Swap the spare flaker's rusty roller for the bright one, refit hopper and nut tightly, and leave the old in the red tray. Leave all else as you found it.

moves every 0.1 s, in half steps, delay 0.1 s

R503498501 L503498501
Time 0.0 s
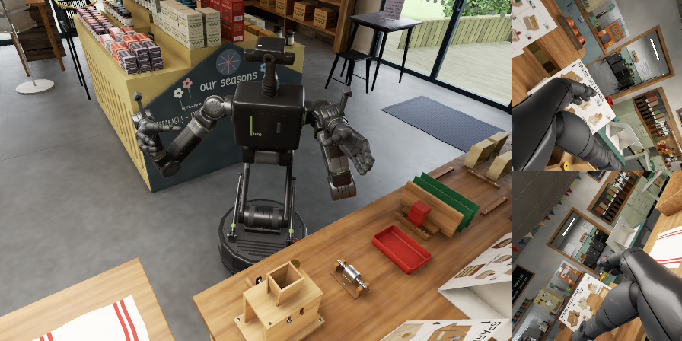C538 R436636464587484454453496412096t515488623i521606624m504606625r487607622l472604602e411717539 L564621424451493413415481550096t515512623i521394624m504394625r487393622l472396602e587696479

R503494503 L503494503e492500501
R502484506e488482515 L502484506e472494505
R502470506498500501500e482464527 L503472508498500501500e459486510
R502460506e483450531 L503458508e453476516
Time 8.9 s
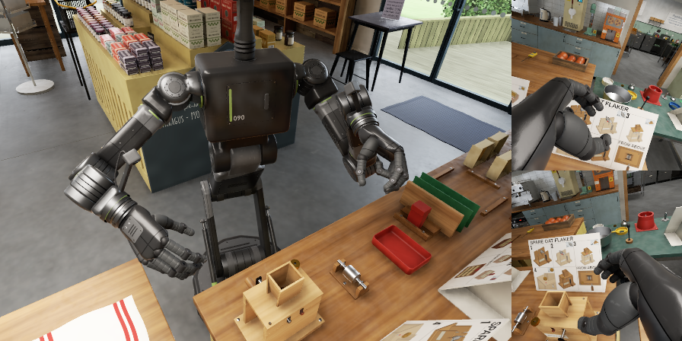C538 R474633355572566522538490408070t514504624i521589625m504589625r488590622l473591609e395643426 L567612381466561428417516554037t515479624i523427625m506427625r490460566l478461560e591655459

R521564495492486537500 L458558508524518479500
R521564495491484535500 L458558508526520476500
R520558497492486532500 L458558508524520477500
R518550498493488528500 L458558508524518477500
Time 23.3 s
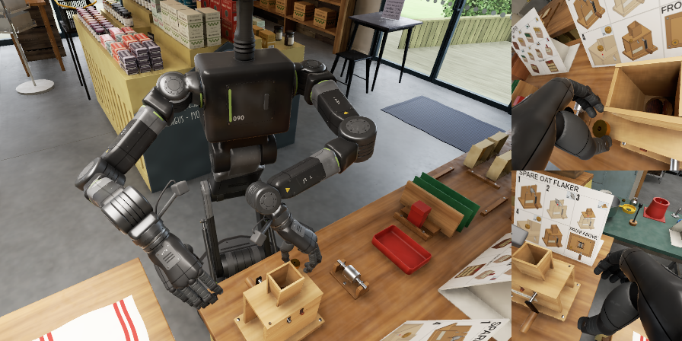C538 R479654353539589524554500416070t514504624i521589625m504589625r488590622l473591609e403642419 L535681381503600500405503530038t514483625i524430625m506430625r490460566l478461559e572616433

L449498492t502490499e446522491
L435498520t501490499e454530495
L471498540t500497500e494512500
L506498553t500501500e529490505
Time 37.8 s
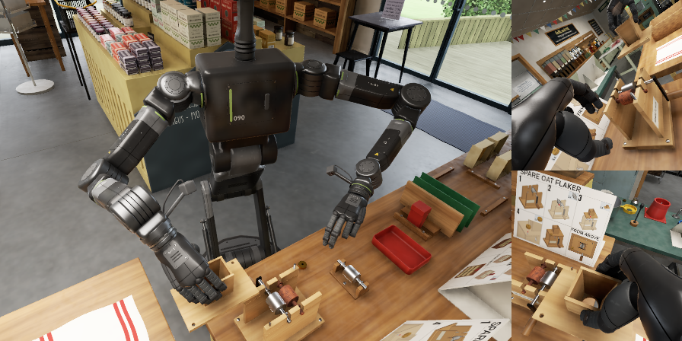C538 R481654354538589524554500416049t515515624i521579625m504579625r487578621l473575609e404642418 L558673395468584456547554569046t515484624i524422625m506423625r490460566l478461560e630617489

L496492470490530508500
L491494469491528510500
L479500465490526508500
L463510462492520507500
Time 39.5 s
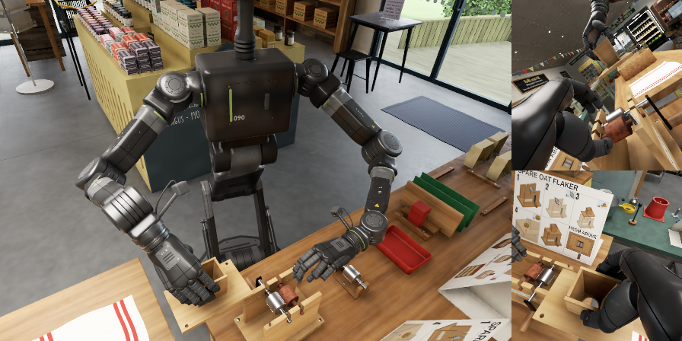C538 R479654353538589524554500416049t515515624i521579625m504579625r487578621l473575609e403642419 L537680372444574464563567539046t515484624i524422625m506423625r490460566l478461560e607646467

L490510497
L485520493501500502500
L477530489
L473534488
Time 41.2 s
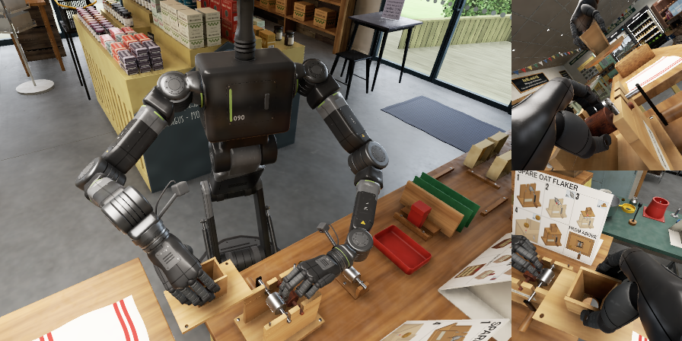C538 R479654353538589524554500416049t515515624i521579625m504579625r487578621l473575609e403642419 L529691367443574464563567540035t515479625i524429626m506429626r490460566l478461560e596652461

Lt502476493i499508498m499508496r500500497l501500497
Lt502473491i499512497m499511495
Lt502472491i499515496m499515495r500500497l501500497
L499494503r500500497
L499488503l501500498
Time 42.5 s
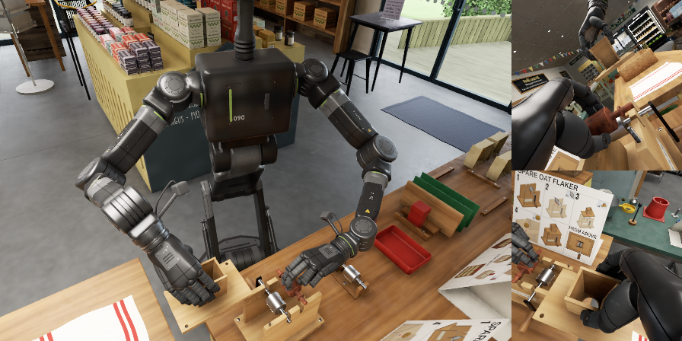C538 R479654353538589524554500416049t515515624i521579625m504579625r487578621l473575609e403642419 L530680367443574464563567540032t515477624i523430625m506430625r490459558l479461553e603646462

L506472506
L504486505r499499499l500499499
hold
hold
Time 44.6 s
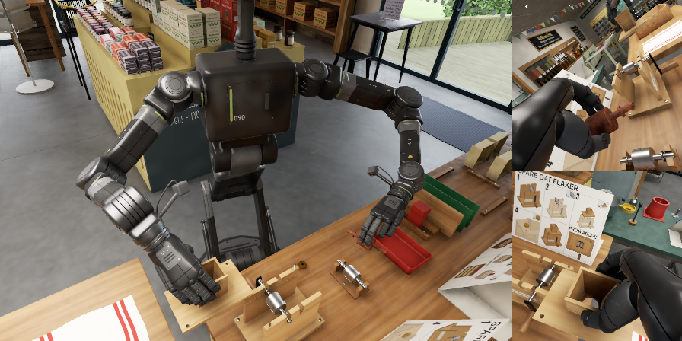C538 R479654353538589524554500416049t514514624i521579625m504579625r487579621l473575609e403642419 L587676401468587464556549567032t515477624i523430625m506430625r490458556l478459551e631623505

L596512549511482490500
L593514548511482490500
L589520548513484489500
L580526548516486490500
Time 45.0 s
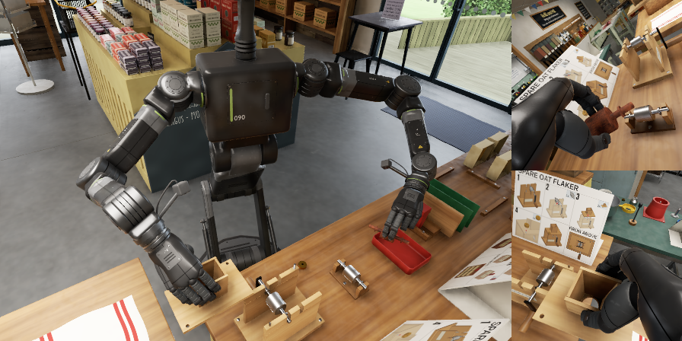C538 R479654353538589524554500416049t514514624i521579625m504579625r487579621l473575609e403642419 L607680410478592467550540577032t515477624i523430625m506430625r490458556l478459551e633618515

L571534547519488489500
L564536545521490488500
L554536540519492489500
L546530535516494490500
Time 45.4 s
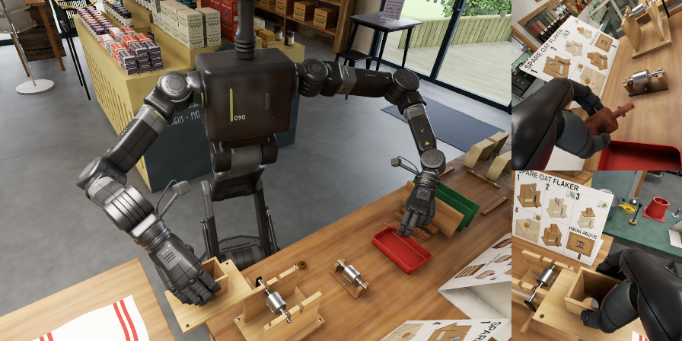C538 R479654353538589524554500416049t514514624i521579625m504579625r487579621l473575609e403642419 L622687419487596477545527585032t515477624i523430625m506429625r490458556l478459551e633615520

L532520525513496494500
L519512519509498495500
L507502508
hold
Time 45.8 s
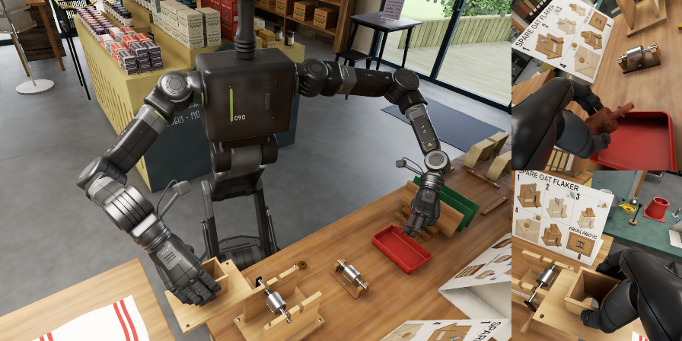C538 R479654353538589524554500416049t514514624i521579625m504579625r487579621l473575609e403642419 L630693425492599485544516588032t515477624i523430625m506429625r490458556l478459551e633615520

hold
hold
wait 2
L494494500
hold
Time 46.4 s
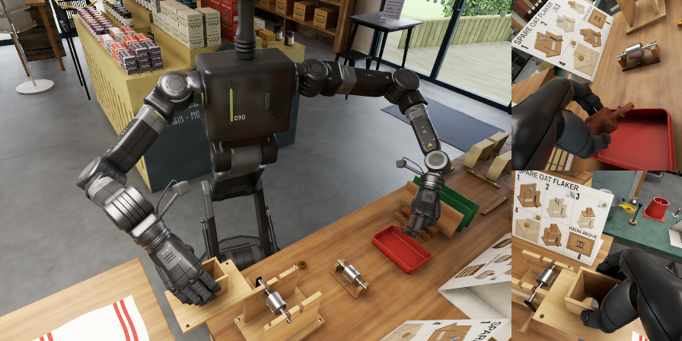C538 R479654353538589524554500416049t514514624i521579625m504579625r487579621l473575609e403642419 L630693425493599486544516589032t515477624i523430625m506429625r490458556l478459551e633615520

hold
hold
L499504503
L499514503500498500500
L497530503
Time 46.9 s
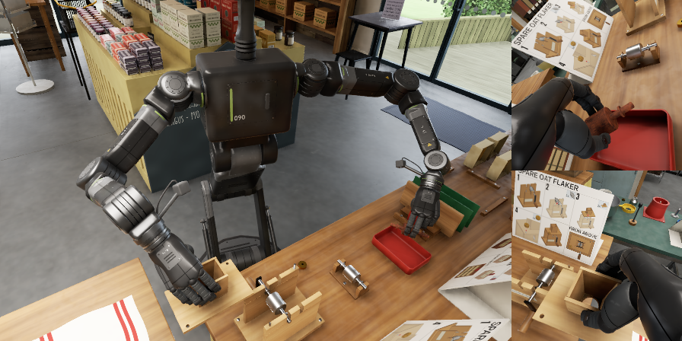C538 R479654353538589524554500416049t514514624i521579625m504579625r487579621l473575609e403642419 L630694425493599486544516589032t515477624i523430625m506429625r490458556l478459551e633615520

L496542501500498500500
L496554501
L499556503499498498500
L497552503
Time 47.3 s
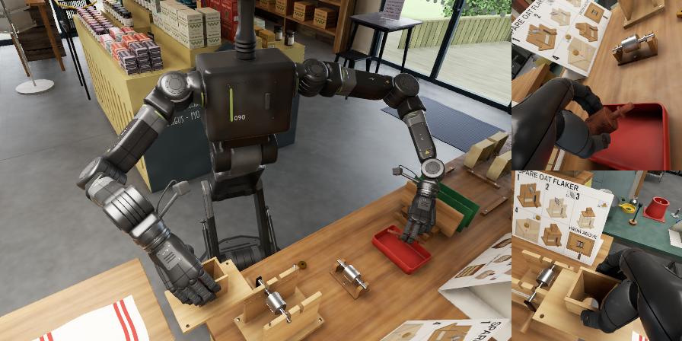C538 R479654353538589524554500416049t514514624i521579625m504579625r487579621l473575609e403642419 L630702425493599486542516589032t514477624i523430625m506429625r490458556l478459551e632619517

L497542503
L496532501
L499522503
L498510501
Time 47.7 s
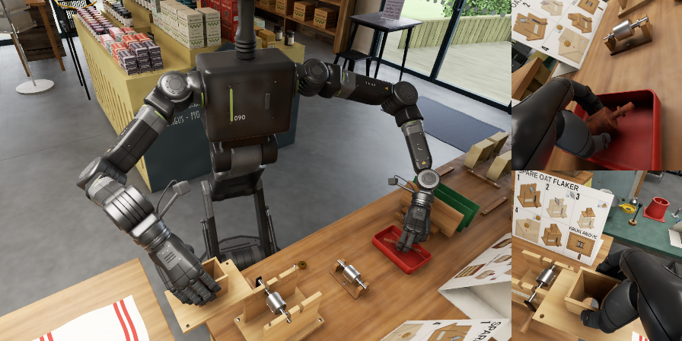C538 R479654353538589524554500416049t514514624i521579625m504579625r487579621l473575609e403642419 L629713425493599486542516589032t514476624i523430625m506429625r490458556l478459551e631625514

L501504502
L498498501
hold
hold
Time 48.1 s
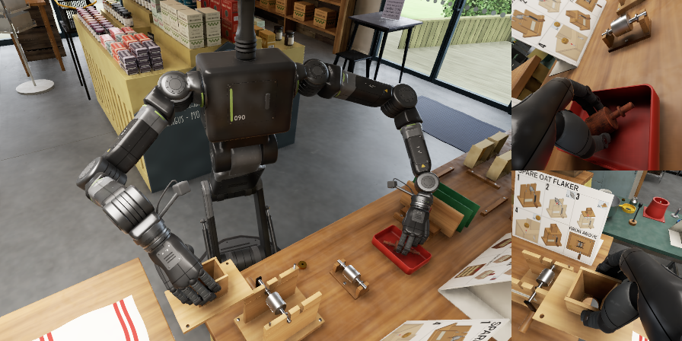C538 R479654353538589524554500416049t514514624i521579625m504579625r487579621l473575609e403642419 L630715425493599486542516589032t514476624i523430625m506429625r490458556l478459551e631626513

L496498501t501485497i500507499m500507498
Lt500501500i500501500m500501500
Li500499500m500499500
Lt500501500i500498500m500498500
L499498503t500501500i500497500m500497500
Lt500502500i500497500m500497500
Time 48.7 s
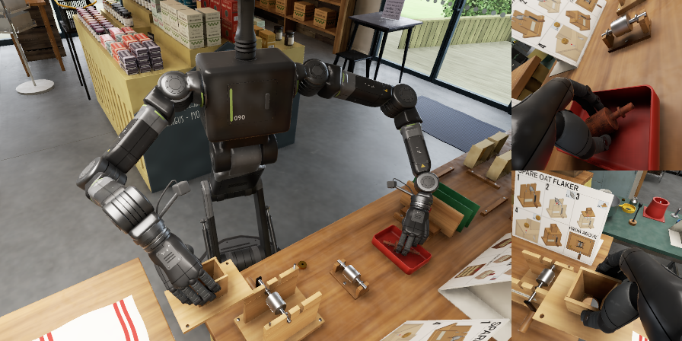C538 R479654353538589524554500416049t514514624i521579625m504579625r487579621l473575609e403642419 L630715425494599486542516589036t514479625i524428625m506428626r490458556l478459551e631626513

Lt501506500i500494500m500495500r500500503l500500502
Lt501505500i500496500r500501503l500501503
Lt501503500i500498500m500498500r500502507l501502506
hold
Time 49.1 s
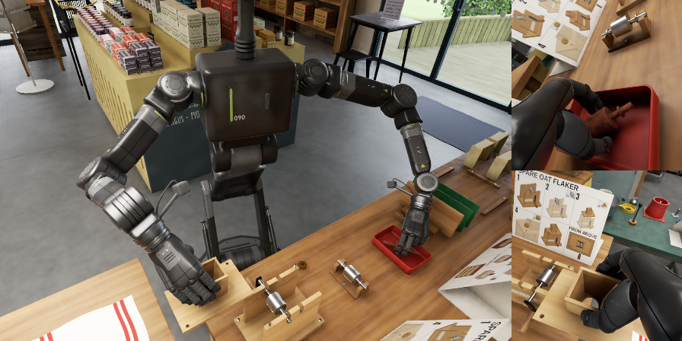C538 R479654353538589524554500416049t514514624i521579625m504579625r487579621l473575609e403642419 L630715425494599486542516589046t515483625i524423626m506423626r490458558l478459553e631626513

Ll500500503
Lr500500502l500500502
L498492501r500500502
L499482503l501501502
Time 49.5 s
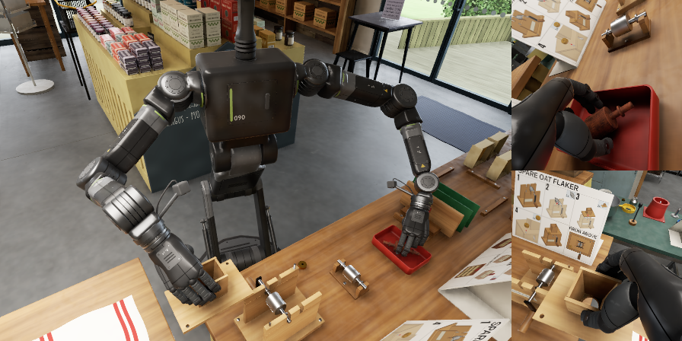C538 R479654353538589524554500416049t514514624i521579625m504579625r487579621l473575609e403642419 L630715425494599486542516589047t515484625i524423626m506423626r490460563l478460557e631626513

L498466501r500500502l501500501
L496450499498502501500l501500501
L489436493494504502500
L482434485489506506500
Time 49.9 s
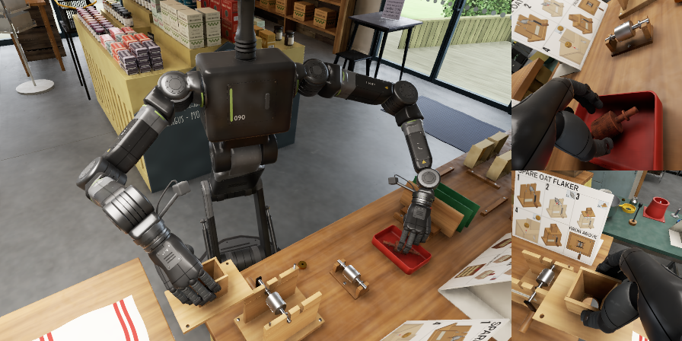C538 R479654353538589524554500416049t514514624i521579625m504579625r487579621l473575609e403642419 L629709425493599485542516589047t515484625i524423626m506423626r490460566l479461559e632623515

L470438474484512510500
L458448466479516512500
L446462461477522514500
L437476458479526514500
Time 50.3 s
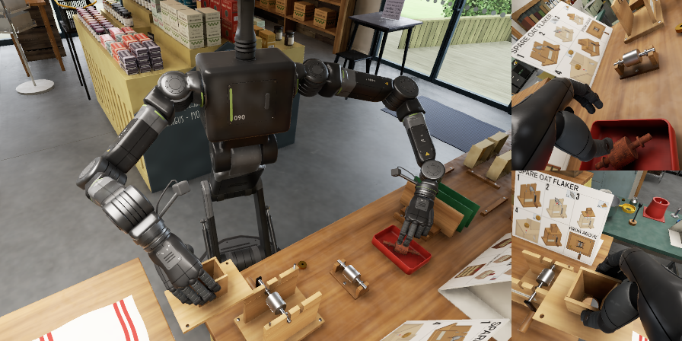C538 R479654353538589524554500416049t514514624i521579625m504579625r487579621l473575609e403642419 L624697420487596476548527584047t515484625i524423626m506423626r490460566l479461559e632621516

L426490458485530512500
L420502458489532510500
L416508459491534510500
L413512458491534510500
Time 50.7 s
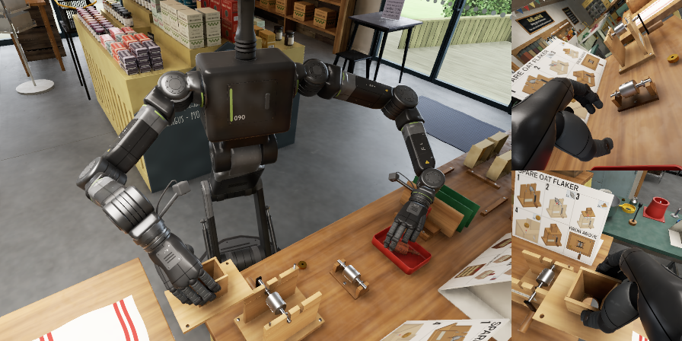C538 R479654353538589524554500416049t514514624i521579625m504579625r487579621l473575609e403642419 L607695410471591470562541567047t515484625i524423626m506423626r490460566l479461559e630629506

Rt502523496r500497500 L420510460492532507500
L426508464492530507500
L441506472493524505500
L457504481497518503500
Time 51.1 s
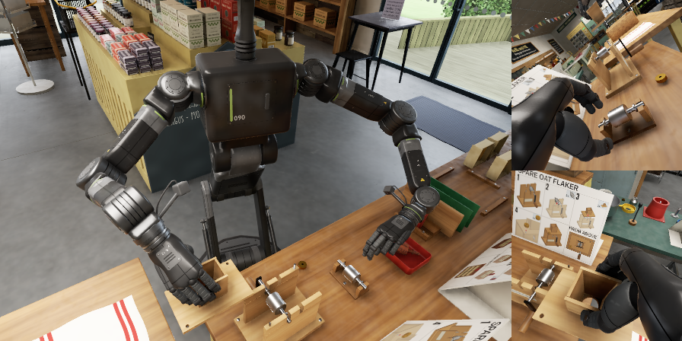C538 R479654353538589524554500416049t515514624i521579625m504579625r487578622l473575609e403642419 L591697403460588473572548550047t515484625i524423626m506423626r490460566l479461559e625636494

L478502491499510503500
L491500499
hold
hold
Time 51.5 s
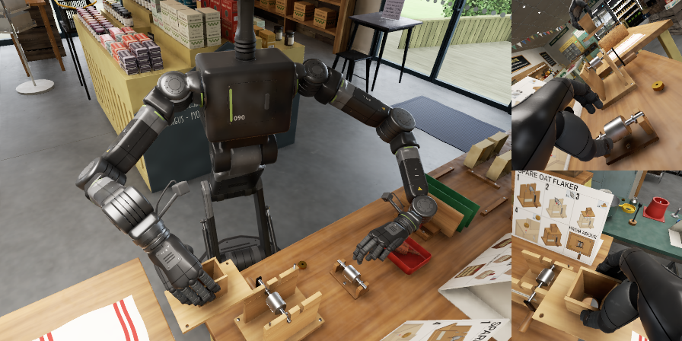C538 R479654353538589524554500416049t515514624i521579625m504579625r487578622l473575609e403642419 L587698401457587474574550545047t515484625i524423626m506423626r490460566l479461559e624638491

hold
hold
L500498500
L503498501
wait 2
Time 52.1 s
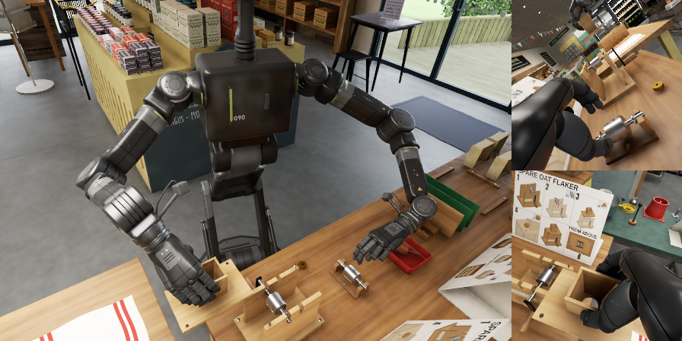C538 R479654353538589524554500416049t515514624i521579625m504579625r487578622l473575609e403642419 L587698400457587474574550545047t515484625i524423626m506423626r490460566l479461559e624638491

hold
L496504499
L491512499
L485524494
L480534492499498498500
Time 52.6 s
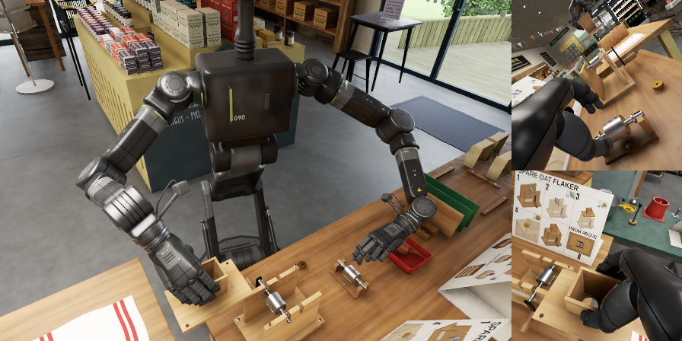C538 R479654353538589524554500416049t515514624i521579625m504579625r487578622l473575609e403642419 L587699400457587474574550545047t515484625i524423626m506423626r490460566l479461559e624639490

L478538491
L480536492
L483528493
L485524494
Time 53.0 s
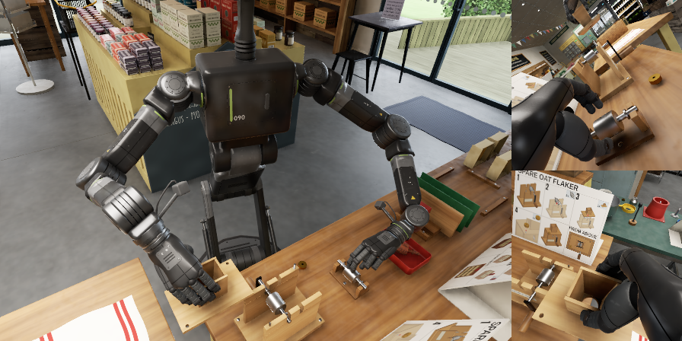C538 R479654353538589524554500416049t515514624i521579625m504579625r487578622l473575609e403642419 L583707398458587474574550545047t515484625i524423626m506423626r490460566l479461559e621643487

L490516495
L495510498
hold
hold
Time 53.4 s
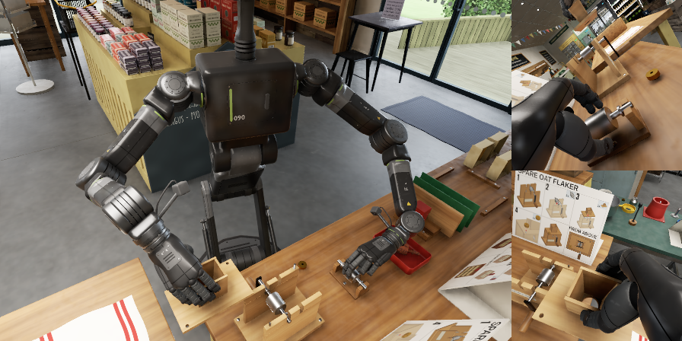C538 R479654353538589524554500416049t515514624i521579625m504579625r487578622l473575609e403642419 L581711397458587474574549545047t515484625i524423626m506423626r490460566l479461559e618645485

hold
Lt500494500i500506500m500507500
Lt500488500i500511500m500512500
Lt500495499i500502500m500503499
Lt501488498i499505499m500505498r500500498l500500498
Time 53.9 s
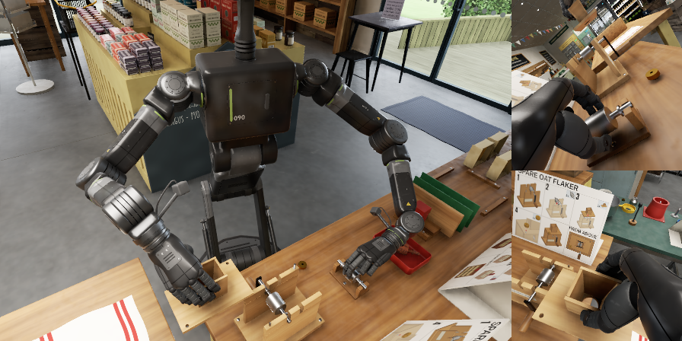C538 R479654353538589524554500416049t515514624i521579625m504579625r487578622l473575609e403642419 L581711397458587474574550545035t515478625i524428626m507429626r490460566l479461559e618645485

Rt500522496i500487499r501497500 Lt502479493i499509497m499509495r500500497
Lt502474492i498513496m499513495l501500497
L499494503r500500497
L499488503t502474492i499515496m500515495r500500497l501499497
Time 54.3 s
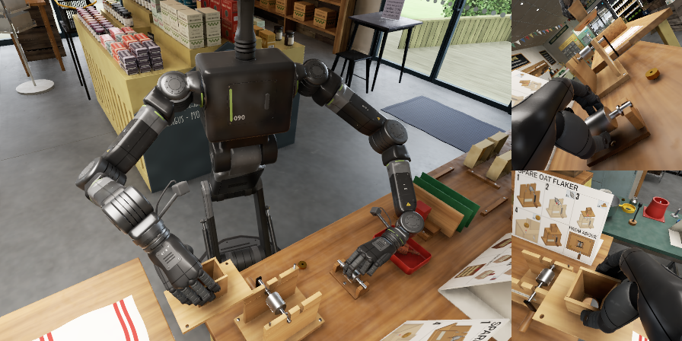C538 R479654353538589524554500416049t514514624i521579626m504579625r488579622l473575609e403642419 L581711397458587474574549545032t515476624i523429625m506429625r490460563l479461557e618645485

L498474501i499514497m500514496
L497456499499500503500r500500497l500500498
L492436494497498503500r500499497l500500498
L482420491497498503500
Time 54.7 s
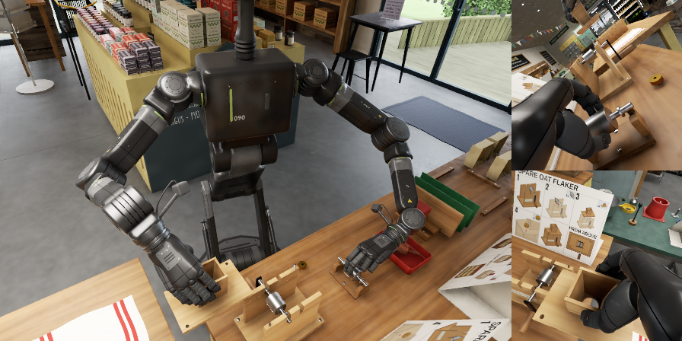C538 R479654353538589524554500416049t514514624i521579626m504579625r488579622l473575609e403642419 L580706397458587474574550545032t515477624i524430625m507430625r490460560l479460554e620644486

L469406485498500505500e520458504
L459406478496500506500t503472491r500499498l500499498e514462493
L444412473496500508500
L432420469494500508500
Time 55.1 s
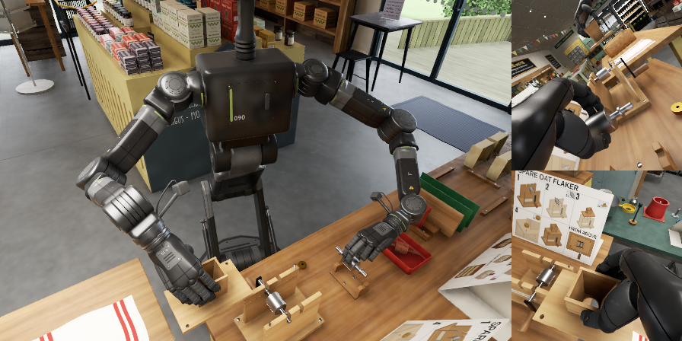C538 R479654353538589524554500416049t514514624i521579626m504579625r488579622l473575609e403642419 L574689393455585471572553545032t515477624i523430625m507430625r490459557l478460552e623636487

L422428464494500508500
L419434461494500508500m499512496r500499499l500499499
L415446456494500508500
L411464452493500509500
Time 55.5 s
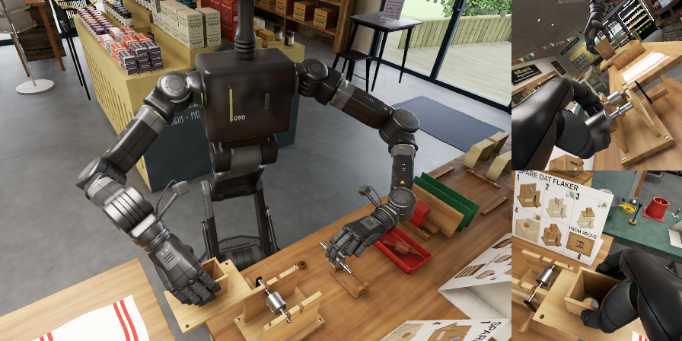C538 R479654353538589524554500416049t514514624i521579626m504579625r488579622l473575609e403642419 L556674384450581468568559543032t515477624i523430625m506430625r490458556l478458551e621633478

L408482449493500509500
L407494446493498509500
L414504447494498508500
L427514455494500506500
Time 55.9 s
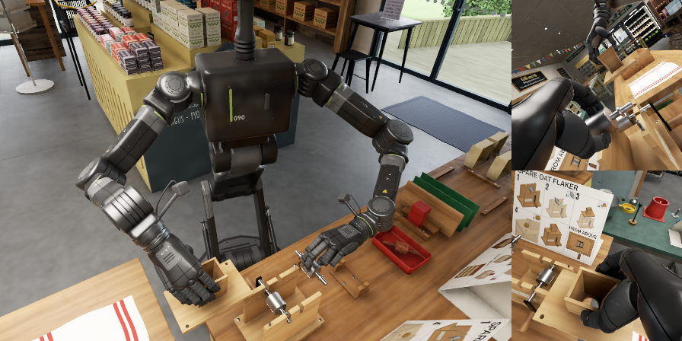C538 R479654353538589524554500416049t514514624i521579626m504579625r488579622l473575609e403642419 L539673374446577465565564540032t515477624i523430625m506430625r490458556l478458550e614637469

L446524466
L464534481497500503500
L482534491
L493526498
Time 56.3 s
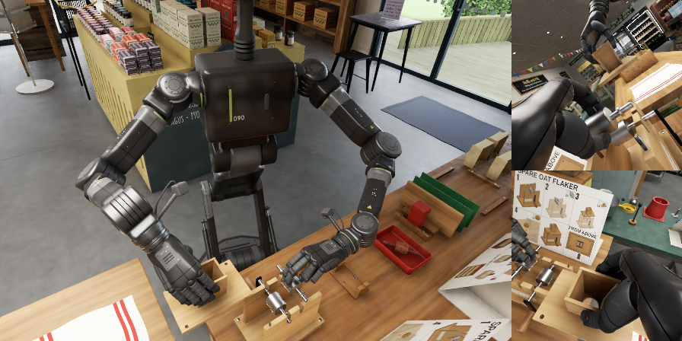C538 R479654353538589524554500416049t514514624i521579626m504579625r488579622l473575609e403642419 L529679367444574464563567539032t515477624i523430625m506430625r490458556l478458550e604643461

L497512499
Rt502522496i500487498r500497499
hold
hold
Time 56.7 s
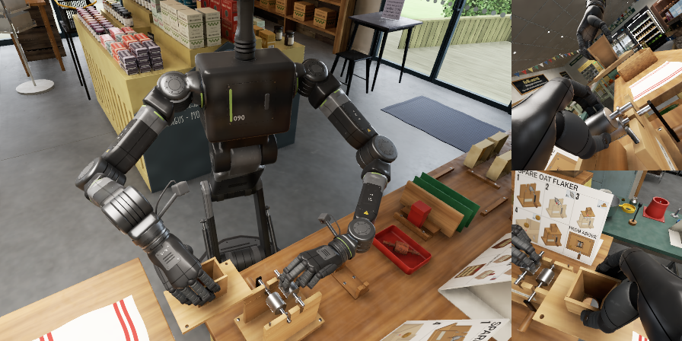C538 R479654353538589524554500416049t515514624i521579626m504579625r488578622l473575609e403642419 L528682367443574464563567539032t515477624i523430625m506430625r490458556l478458550e601646461

hold
Lt501472491r499499500
hold
L504494505
hold
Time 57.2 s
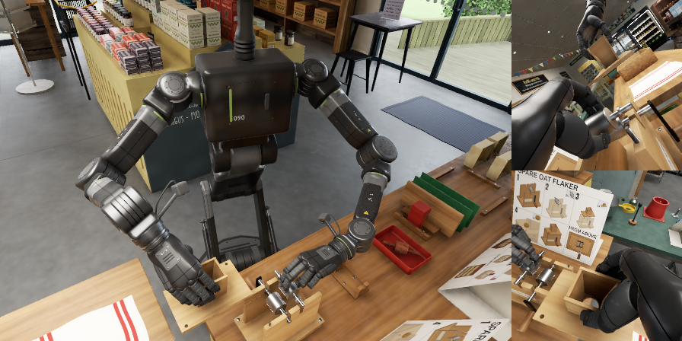C538 R479654353538589524554500416049t515514624i521579626m504579625r488578621l473575609e403642419 L528682367444574464563567539032t514477624i523430625m506430625r490457556l478458550e601646461

hold
hold
L501500504494498496500
L503504503489498493500
L503506503
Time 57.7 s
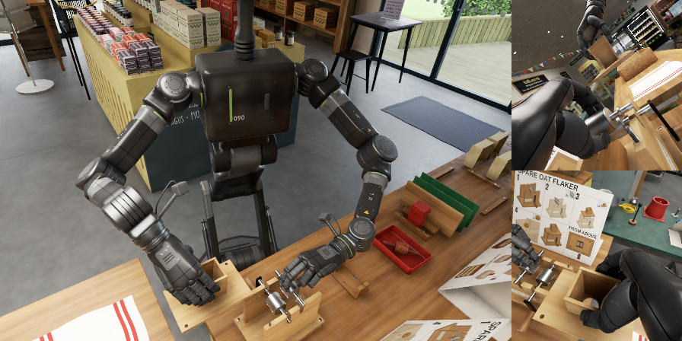C538 R479654353538589524554500416049t515514624i521579626m504579625r488578621l473575609e403642419 L528682367445574462564567538032t514477624i523430625m506430625r489457556l478458550e602647461

L501504504497500497500
L501502504
L501500504
L500500506
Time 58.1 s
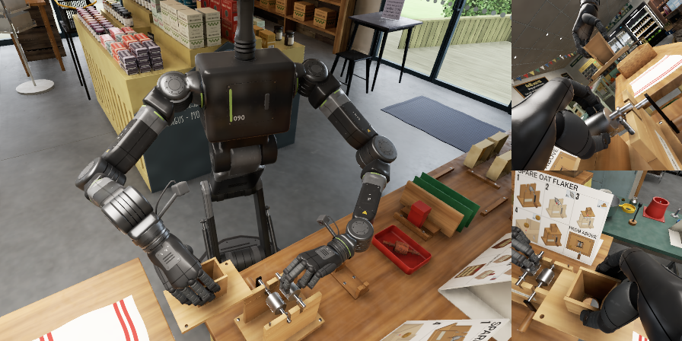C538 R479654353538589524554500416049t515514624i521579626m504579625r488578621l473575609e403642419 L529684367447575460565566536032t514477624i523430625m506430625r489457556l478458550e601647462

L498500507
L500500506501500502500
L501500504503500503500
L501500502506500504500
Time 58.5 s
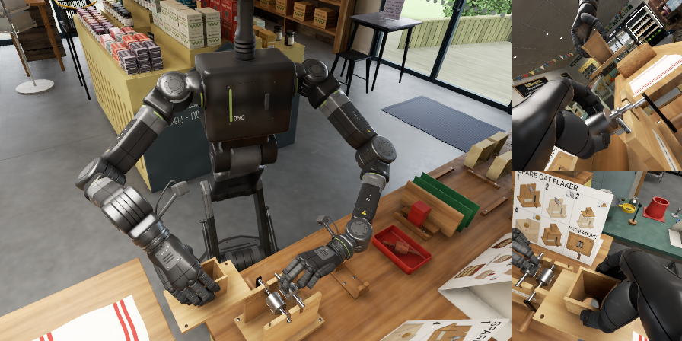C538 R479654353538589524554500416049t515514624i521579626m504579625r488578621l473575609e403642419 L528685367447575460565566537032t514477624i523430625m506430625r489457556l478458550e601648462

L501502502506500504500
L503506501505500502500
L503510501503500503500
L503512501
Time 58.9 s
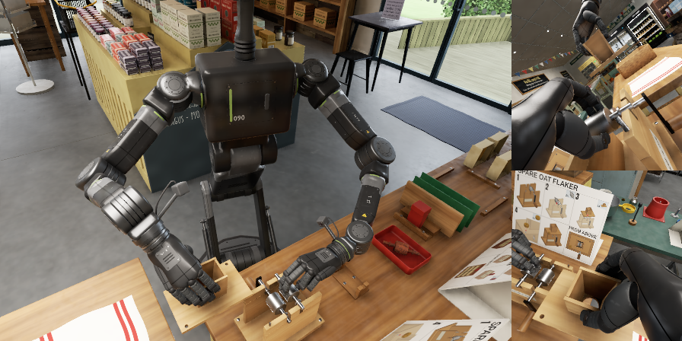C538 R479654353538589524554500416049t515514624i521579626m504579625r488578621l473575609e403642419 L528686367445575463564566539032t514477624i523430625m506430625r489457556l478458550e600648461

L503514503t504472491
Rt500523496r500498500 L503514503
L501512504
L501508502
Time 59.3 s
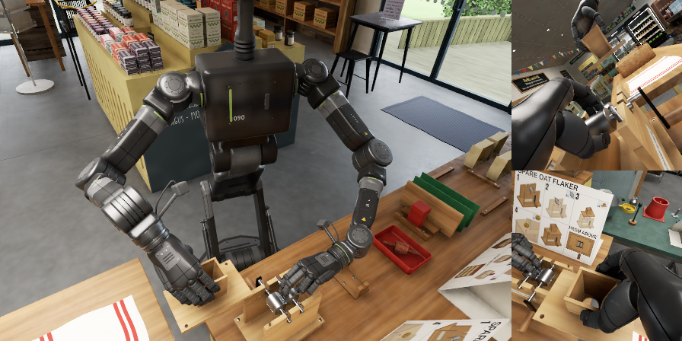C538 R479654353538589524554500416049t515514624i521579626m504579625r487578621l473575609e403642419 L529690367444574463563567540032t515477624i523430625m506430625r489457556l478458550e599650461

L501502502
hold
hold
hold
hold
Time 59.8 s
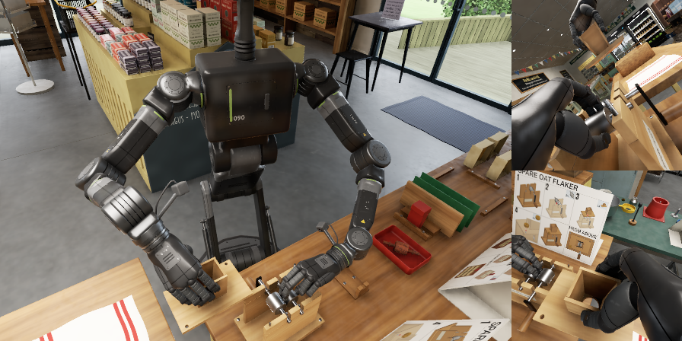C538 R479654353538589524554500416049t514514624i521579626m504579625r487579622l473575609e403642419 L529691367444574463563567540032t515477624i523430625m506430625r489457556l478458550e598651461

L501498504
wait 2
L501500502t501485497i499506499m500506499
Lt501500500i500501500m500501500
Lt500501500i500499500m500499500
Lt500501500i500498500m500499500
Lt500502500i500498500m500498500
Lt500502500i500497500m500497500
Lt500506500i500495500m500495500r500502503l500501503
Lt500504500i500495500r501503504
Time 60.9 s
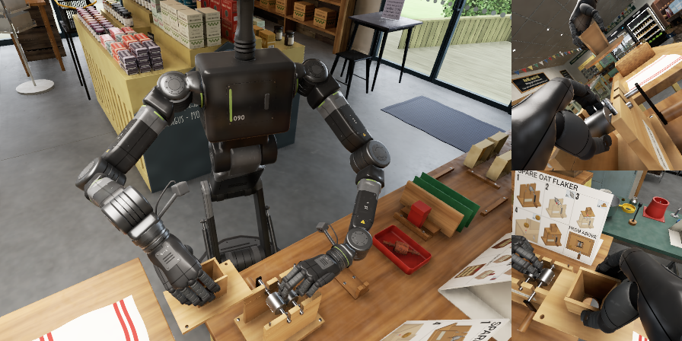C538 R479654353538589524554500416049t514514624i521579626m504579625r487579622l473575609e403642419 L529692367444574463563567540039t515480624i523427625m506426626r489457556l478458550e597651461

Lt500502500i500495500m500498500r500502506l501502506
Rt502522496 Ll501501503
Li500501500r500500502
Lr500500502l501501503
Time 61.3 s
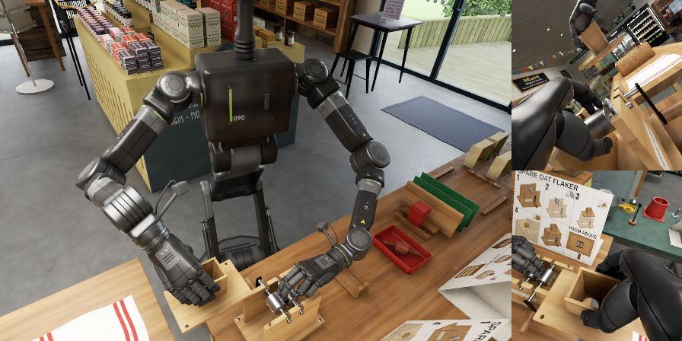C538 R479654353538589524554500416049t514514624i521579626m504579625r487579622l473575609e403642419 L529692367444574463563567540046t515483624i523421625m506424625r490460562l478460556e597651461

L504494505r500500502
L510486509r500500502
L520474514r500500502l500500502
L529460522r500500502
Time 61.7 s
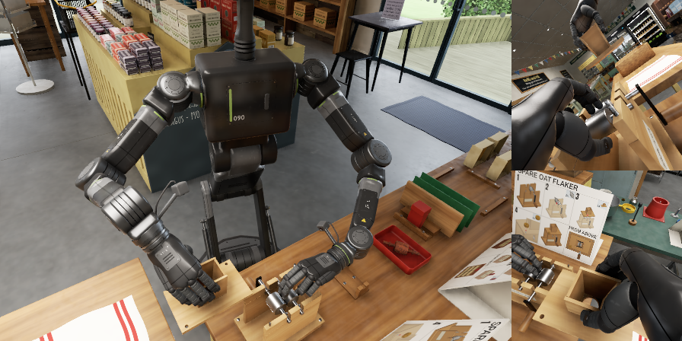C538 R479654353538589524554500416049t515514624i521579626m504579625r487579622l473575609e403642419 L530690368444574463563567540045t515483624i523423625m506424626r490460564l479461558e598651462

L537452527502498499500
L541450532501494497500
L542456541504488494500
L542466549508478493500
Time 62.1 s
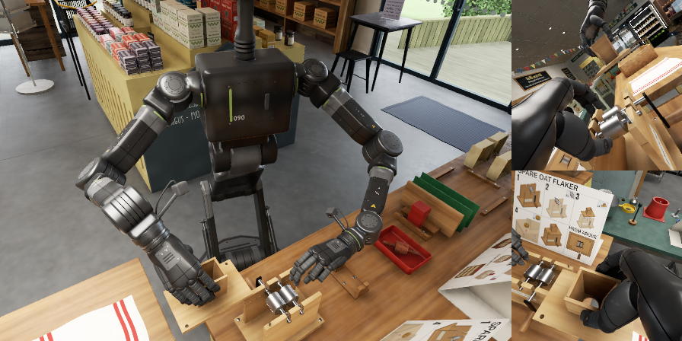C538 R479654353538589524554500416049t515514624i521579626m504579625r487579622l473575609e403642419 L537682373446575462563566542045t515483624i523423625m506424626r490460566l479461560e608645467

R506496504 L542472553511472490500
R517498507 L541474556511468490500
R533500510 L541474556511468490500
R551504512 L541478556513468489500
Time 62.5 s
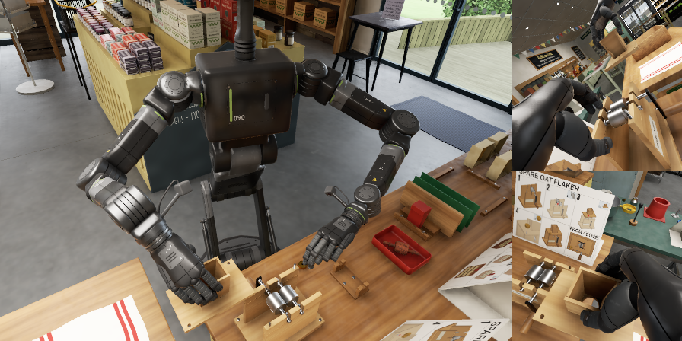C538 R481654354538589524554500416049t515514624i521579626m504579625r487579622l473575609e404642418 L545677383460582459557558558045t515483624i523423625m506424626r490460566l479461560e620632476

R564504514 L534486550514468491500
R571506516 L524498545514466491500
R571504516 L512512540516466492500
R571504516e548516485 L499520534519466493500
